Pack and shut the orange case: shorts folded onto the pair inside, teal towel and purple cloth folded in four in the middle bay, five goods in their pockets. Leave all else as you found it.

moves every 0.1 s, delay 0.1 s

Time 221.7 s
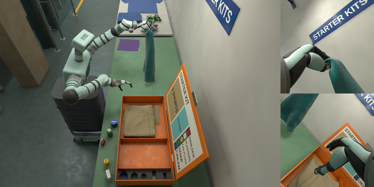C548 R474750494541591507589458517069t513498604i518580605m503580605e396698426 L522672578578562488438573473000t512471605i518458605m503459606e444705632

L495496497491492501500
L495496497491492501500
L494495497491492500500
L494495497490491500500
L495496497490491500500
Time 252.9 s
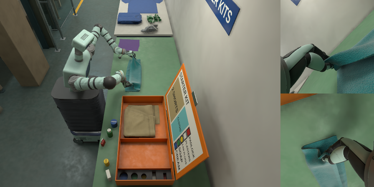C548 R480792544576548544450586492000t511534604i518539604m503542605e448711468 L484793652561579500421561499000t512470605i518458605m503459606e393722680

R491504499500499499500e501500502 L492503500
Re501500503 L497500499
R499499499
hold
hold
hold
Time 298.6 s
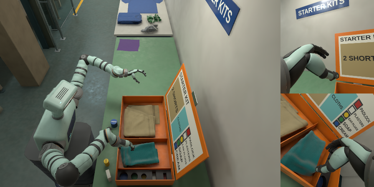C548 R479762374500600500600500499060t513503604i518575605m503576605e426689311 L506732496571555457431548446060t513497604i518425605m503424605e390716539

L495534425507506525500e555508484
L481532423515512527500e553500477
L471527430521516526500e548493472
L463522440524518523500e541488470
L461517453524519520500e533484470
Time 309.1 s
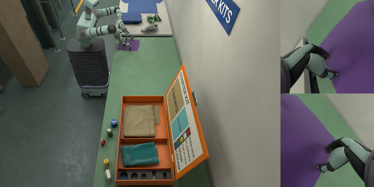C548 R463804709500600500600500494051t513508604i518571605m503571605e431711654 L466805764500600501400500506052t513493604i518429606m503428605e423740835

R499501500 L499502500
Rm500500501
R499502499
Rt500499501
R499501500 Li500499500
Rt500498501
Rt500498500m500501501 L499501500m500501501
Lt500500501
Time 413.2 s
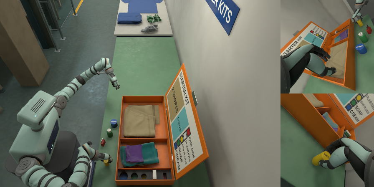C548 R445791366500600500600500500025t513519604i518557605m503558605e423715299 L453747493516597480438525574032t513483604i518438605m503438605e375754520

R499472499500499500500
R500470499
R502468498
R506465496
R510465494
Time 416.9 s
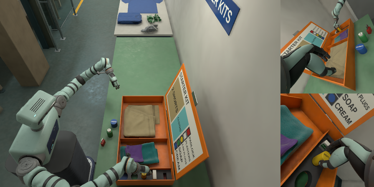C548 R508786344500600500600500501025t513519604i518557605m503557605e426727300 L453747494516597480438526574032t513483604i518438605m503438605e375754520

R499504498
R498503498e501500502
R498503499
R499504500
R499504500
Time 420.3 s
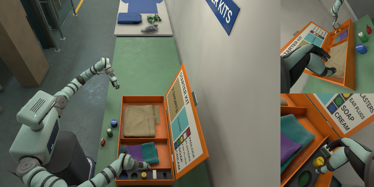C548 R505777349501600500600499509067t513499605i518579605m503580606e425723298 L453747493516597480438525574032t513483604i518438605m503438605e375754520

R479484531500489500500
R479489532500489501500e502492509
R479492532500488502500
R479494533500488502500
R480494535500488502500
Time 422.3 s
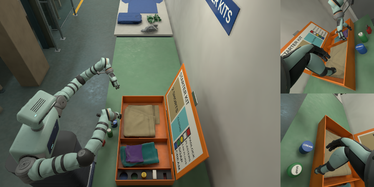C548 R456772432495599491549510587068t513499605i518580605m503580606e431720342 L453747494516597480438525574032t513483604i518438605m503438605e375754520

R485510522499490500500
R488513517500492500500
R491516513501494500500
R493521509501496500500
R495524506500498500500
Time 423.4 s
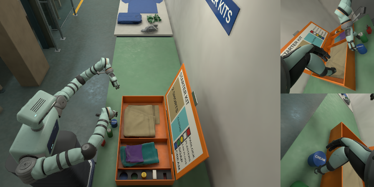C548 R449786444496599489533512594068t513499605i518580605m503580606e429732355 L453747494516597480438526574032t513483604i518438605m503438605e375754520

R499511498
R499513499
R498514499e499507503
R498514499
R499512499
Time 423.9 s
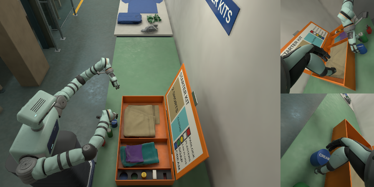C548 R449793444496599489533512594068t513499605i518580605m503580606e429735355 L453747494516597480438526574032t513483604i518438605m503438605e375754520

R499507499
hold
hold
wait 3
R499497498
hold
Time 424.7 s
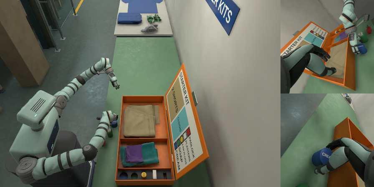C548 R449796444496599489533512594068t513499605i518580605m503580606e429737356 L453747494516597480438526574032t513483604i518438605m503438605e375754520

R498498499
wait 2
Rt500502500i500498500m500498500
Rt500504500i500495500m500496500
hold
Rt500504500i500496500m500496500
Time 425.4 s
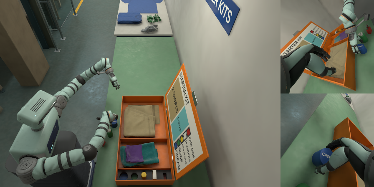C548 R449796444496599489533512594066t513500605i518579605m503579606e429737355 L453747494516597480438526574032t513483604i518438605m503438605e375754520

Rt500503500i500495500m500495500
Rt500503500
Rt500503500i500495500m500495500
Rt500503500i500495500m500495500
Rt500504500i500495500m500494500
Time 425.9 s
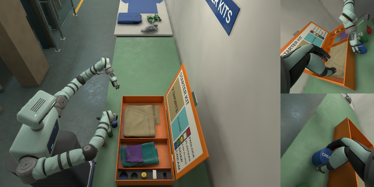C548 R449796444496599489533512594054t513505605i518571605m503572606e429737355 L453747494516597480438526574032t513483604i518438605m503438605e375754520

Ri500495500m500495500
Rt500499500i500495500
Rt500503500i500498500m500499499
Rt500509500i500496500m500498499
Rt501516499i500494499m500497499
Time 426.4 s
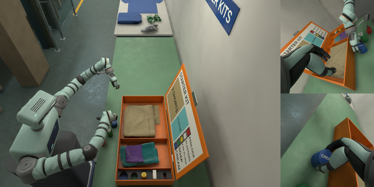C548 R449796444496599489533512594048t513506605i518566606m503567606e429737355 L453747494516597480438526574032t513483604i518438605m503438605e375754520

Ri499493499m500496499
Rt501514498i499491498m500494499
hold
hold
Rt500514499i500491499m501494499
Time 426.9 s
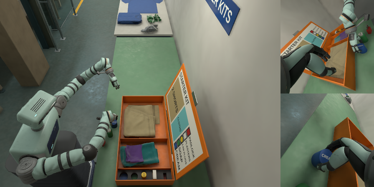C548 R449796444496599489533512594044t513509604i518566605m503567605e429737355 L453747494516597480438526574032t513483604i518438605m503438605e375754520

R499496499
R499488499
R498479499
R498474499
R499471498
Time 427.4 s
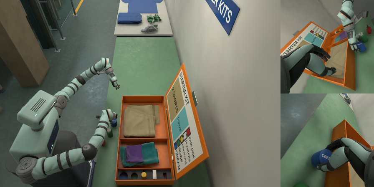C548 R449792444496599489533512594044t513509605i518565605m503567605e429734355 L453747494516597480438526574032t513483604i518438605m503438605e375754520

R499470498
R500468497
R501465494500501500500
R503464490499502500500
R505470487500502500500
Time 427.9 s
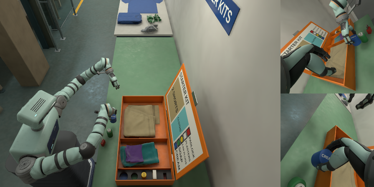C548 R449775443496599489534512593044t513509605i518565605m503567605e429725353 L453747494516597480438526574032t513483604i518438605m503438605e375754520

R506478484500503500500
R507485480500504500500
R508490476500505500500e502491482
R510493471500505500500
R511493466500506500500
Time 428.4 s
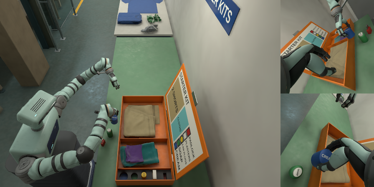C548 R454764432495599489541512590044t513509605i518565605m503567605e430718345 L453747494516597480438526574032t513483604i518438605m503438605e375754520

R512495461500506501500
R513495458500506500500
R514495456499506500500
R513496456499506500500
R512497457500506500500
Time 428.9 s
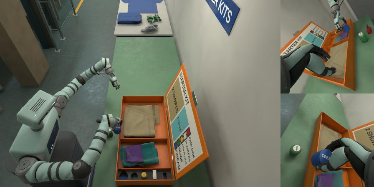C548 R462762410494599490551512585044t513509605i518565605m503567605e430717326 L453747493516597480438526574032t513483604i518438605m503438605e375754520

R511497458500506500500
R511498459499506500500
R511499460499506500500
R510500460500506501500
R510500460500507500500e490499475
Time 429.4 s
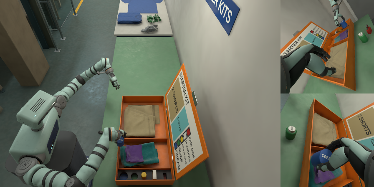C548 R469762387493599491561512578044t513509605i518565605m503567605e427717307 L453747494516597480438526574032t513483604i518438605m503438605e375754520

R510501461500507500500
R509501461499506500500
R507502463499506500500
R506503465500506500500
R504503467500505500500
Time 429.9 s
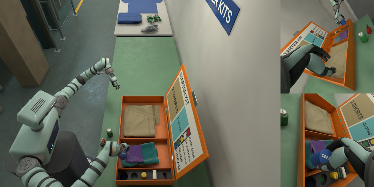C548 R475764366491599491570512570044t513509605i518565605m503567605e421718293 L453747493516597480438526574032t513483604i518438605m503438605e375754520

R502504469500505500500
R501508470500504500500
R500513471500503500500
R500517474499502500500
R500520479499502500500
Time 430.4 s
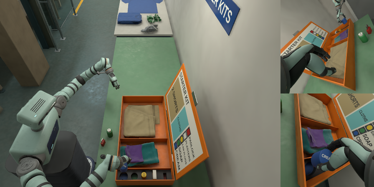C548 R476769351491599492575512565044t513509605i518565605m503567605e414721283 L453747494516597480438526574032t513483604i518438605m503438605e375754520

R498521486
R497521492
R497522496
R496521498
R497512499
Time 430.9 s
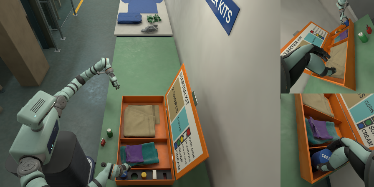C548 R476783344490599492576513564044t513509605i518565605m503567605e412727279 L453747493516597480438526574032t513483604i518438605m503438605e375754520

R498503499
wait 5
R499498500
hold
hold
R499499500
R500500501
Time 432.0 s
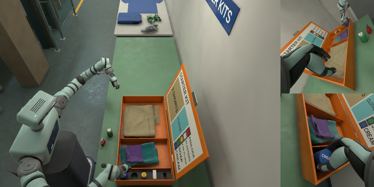C548 R476785344490599492576513564044t513509605i518565605m503567605e412728279 L453747493516597480438525574032t513483604i518438605m503438605e375754520

R500501502
R500501501
R499502500
R498503499
R499503499
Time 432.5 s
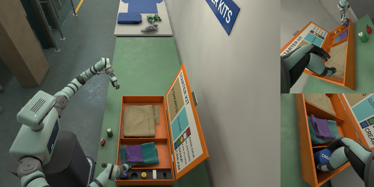C548 R476787345490599492576513564044t513509605i518565605m503567605e413729279 L453747493516597480438525574032t513483604i518438605m503438605e375754520

R499504499
R499504500
R499503500
R499503499
R498503499
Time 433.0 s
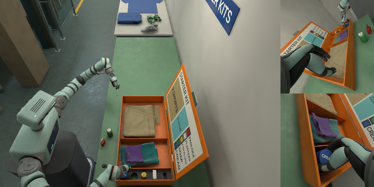C548 R476790345490599492576513563044t513509605i518565605m503566605e413731280 L453747493516597480438525574032t513483604i518438605m503438605e375754520

R499503500
R499503500e502501502
R499503499e502500502
R499503499t502514498m500495499
R499503500
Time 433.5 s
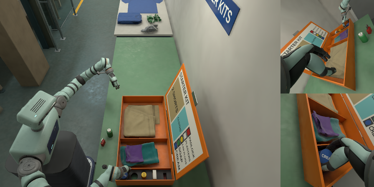C548 R476793345490599492576513564044t513509605i518565605m503566605e414731280 L453747493516597480438525574032t513483604i518438605m503438605e375754520

hold
hold
hold
Rt500507500i500496500m500498500
Rt499500500i500499500m500499500
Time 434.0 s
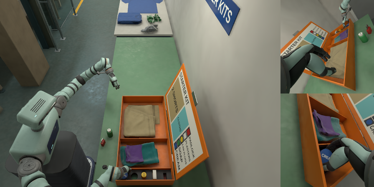C548 R476794345490599492576513564044t514509604i518565605m503566605e414732280 L453747493516597480438525574032t513483604i518438605m503438605e375754520

Rt500499500i500501500m500501500
Rt500499500i500502500m500502500
Rt500499500i500502500m500503500
Rt500498500i500503500m500503500
R499499499t500496500i500506500m500505500
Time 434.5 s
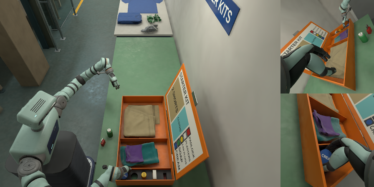C548 R476794345490599492576513564049t514506604i518568606m503569606e414732280 L453747493516597480438526574032t513483604i518438605m503438605e375754520

hold
Rt499498500
Rt499501500i500504500
Rt499502500
hold
Rt500502500i500503499
hold
Ri500503499
R499492500t500502500i501500500m500499500
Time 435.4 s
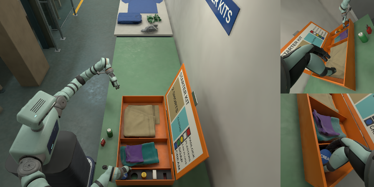C548 R476794345490599492576513563055t513505604i517572605m503573606e414732280 L453747493516597480438525574032t513483604i518438605m503438605e375754520

R499480500t500506500i500496500m500498499
R499470501501501499500t500511500i500492500m501496499
R499466503t501515499i500490500m501494499
R500466507501501499500t500499500i500501500m500499500
R500471512501502499500t500494500
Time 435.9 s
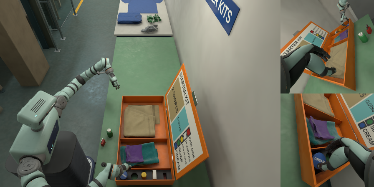C548 R476783346491599493577511563041t513514604i518566605m504570605e413727279 L453747494516597480438526574032t513483604i518438605m503438605e375754520

R497477519501502498500
R493482528502502498500
R489486537502502498500
R486488544502502498500
R484490546502502498500e515488526
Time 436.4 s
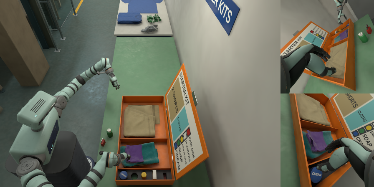C548 R474771359494600496580507560049t513508604i518570605m503570605e416721285 L453747493516597480438525574032t513483604i518438605m503438605e375754520

R482493547502502498500e515490528
R481495546502502498500
R480498544501502498500
R479500541501503499500
R477500541501503499500
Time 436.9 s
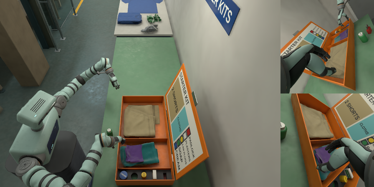C548 R464769385498600498582503557049t513508604i518570605m503570605e424716301 L453747494516597480438525574032t513483604i518438605m503438605e375754520

R476501540501502499500
R476502538501502499500
R478503535501503499500
R480504532501503499500
R482505528
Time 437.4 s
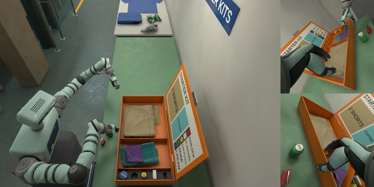C548 R453770405499600499585501553049t513508604i518570605m503570605e429712321 L453747494516597480438525574032t513483604i518438605m503438605e375754520

R485507523501501499500
R488512519
R490519516
R492517511
R496507504
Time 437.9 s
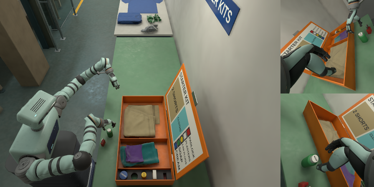C548 R445777421500600500586500550049t513508604i518570605m503570605e430715336 L453747494516597480438525574032t513483604i518438605m503438605e375754520

hold
hold
hold
hold
R500504499t500505500i500495500m500495500
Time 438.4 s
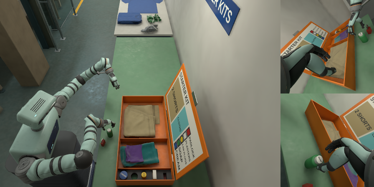C548 R444780422500600500586500551049t513508604i518570605m503570605e430716337 L453747493516597480438525574032t513483604i518438605m503438605e375754520

R500509499501500500500i500497500m500499500
R499511499501500499500t500503500m500499500
R499511498t500502500i500499500m500499500
R499511499t500506500i500495500m500497500
R499510499t500501500i500499500m501500500
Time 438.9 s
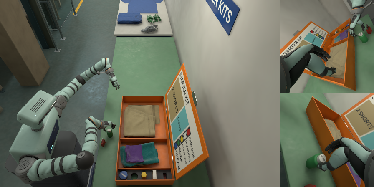C548 R444785422501600501586499551043t513512604i518567605m503568605e431720337 L453747494516597480438526574032t513483604i518438605m503438605e375754520

R499505499t500506500i500496500m500498500
Rt500498500i500501500
hold
hold
Rt500503500i500497500m500498500
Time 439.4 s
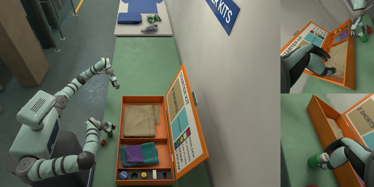C548 R444788422501600501586499551038t513515605i518565605m503566605e431722338 L453747494516597480438526574032t513483604i518438605m503438605e375754520

Rt500505500i500495500m500495500
hold
Rt500505500i500495500m500495500
Rt500504500i500495500m500496500
Rt500504500m500496500
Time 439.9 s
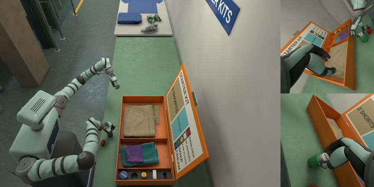C548 R444788422501600501586499551028t513519605i518559605m503560605e431722338 L453747494516597480438526574032t513483604i518438605m503438605e375754520

Rt500504500i500495500m500496500
Rt500505500i500495500m500496500
Rt499500500i500495500m500496500
Rt500499500i500501500m500495500
Rt500506499i500497499m500499500
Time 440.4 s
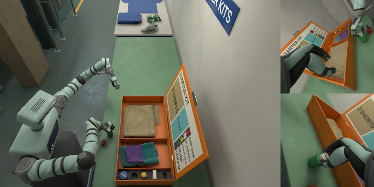C548 R444788422501600501586498551021t513521605i518554606m503555605e431722338 L453747494516597480438526574032t513483604i518438605m503438605e375754520

Rt501514497i500494498m500499499
Rt501516496i500492498
Rt501513497m500497499
Rt501512497i499491498m500495499
Ri499490497
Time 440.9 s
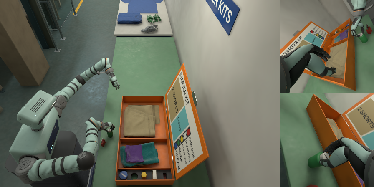C548 R444788422501600501586499551019t513523605i518554605m503556605e431722338 L453747494516597480438526574032t513483604i518438605m503438605e375754520

Rt502513496m501495498
R499497499t502514496
R499489499
R499480499t501515496
R499475499
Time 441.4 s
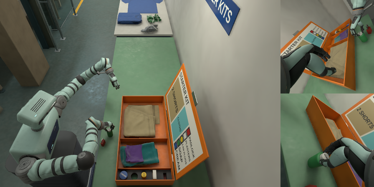C548 R444786422501600501586499551019t513523605i518554605m504555605e431721338 L453747494516597480438525574032t513483604i518438605m503438605e375754520

R499472499t502516495i499490497m500495498
R499471498t502518494i499489496
R500470497501501500500
R503468493500502500500t502517495
R506466489500502500500m500494498
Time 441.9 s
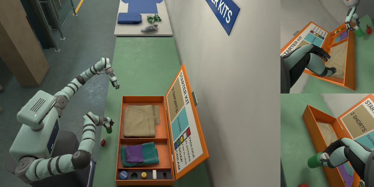C548 R445770421501600501587498550018t513523604i518554605m503555605e429712335 L453747494516597480438526574032t513483604i518438605m503438605e375754520

R509469485500502500500
R511476482500503500500
R512484481500504500500
R513491479500505500500
R515494474500506499500
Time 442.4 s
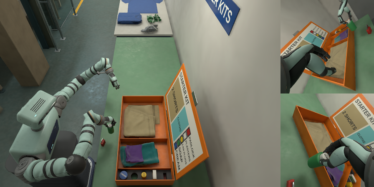C548 R450758413501600501589498545018t513523605i517554605m503555605e426705327 L453747493516597480438526574032t513483604i518438605m503438605e375754520

R517495470500506499500
R519495467500506500500
R521496465500506500500
R521496464499506500500
R521497464499506500500
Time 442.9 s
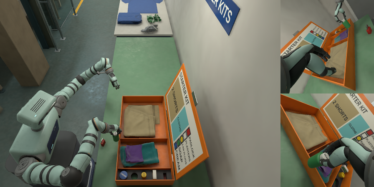C548 R462756395502600502594498534018t513523605i517554605m503555605e425705314 L453747493516597480438526574032t513483604i518438605m503438605e375754520

R520498465500506500500
R520498465500507500500e494502482
R520499465500507500500
R519500466500506499500
R519500465500506499500
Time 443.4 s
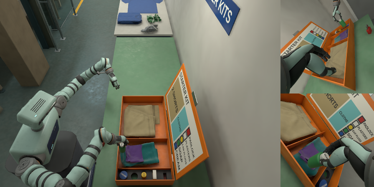C548 R474756376501600501598498522018t513523605i517554605m503555605e421707302 L453747494516597480438526574032t513483604i518438605m503438605e375754520

R519501465499506500500
R518502467499506500500
R517503469500506500500
R516504471500506500500
R514505473500505499500
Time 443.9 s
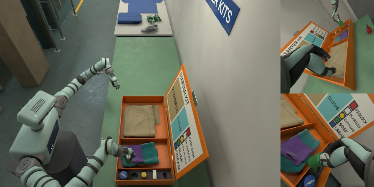C548 R485758358501600501599499511018t513523605i517554605m503555605e418711294 L453747494516597480438526574032t513483604i518438605m503438605e375754520

R512506476500505499500
R510508479500504500500
R508514482500503500500
R507520484500503500500
R505523489
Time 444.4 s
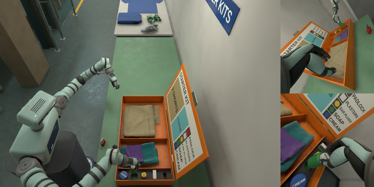C548 R492765346501600501600499503018t513523605i517554605m503555605e418715290 L453747494516597480438526574032t513483604i518438605m503438605e375754520

R501524493500501499500
R499522496500501499500
R498519498
R498511499
hold
